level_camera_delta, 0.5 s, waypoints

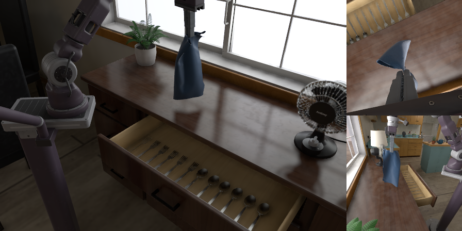R 65 372 1087, 6 100 5, -63 0 78, 2. Camera 856, 0 57 82, 100 0 0

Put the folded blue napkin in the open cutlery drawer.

R449513358494484507498
